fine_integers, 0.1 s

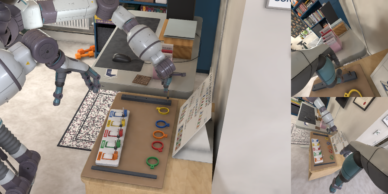R 476 -341 524, 0 0 -100, 72 70 0, 119, tips 21 -14 152, 30 130 154, 6 130 155. L 811 387 111, -1 12 -99, 4 -99 -12, 6, tips 24 -39 133, 27 -78 135, 9 -54 92. Camera 739 -1412 1230, -2 84 -55, 100 4 3
47634,-34136,52390,-12191,-28937,-19,11900,2133,-1362,15190,2989,12964,15358,578,13030,15450,81050,38705,11106,-30207,-593,70,611,2439,-3928,13306,2670,-7773,13496,892,-5386,9236

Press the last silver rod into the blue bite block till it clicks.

47656,-34131,52372,-12189,-28935,-17,11900,2125,-1353,15192,2996,12954,15362,572,13023,15453,81680,38636,9856,-30214,-589,61,641,2434,-3863,13279,2671,-7777,13493,893,-5387,9248
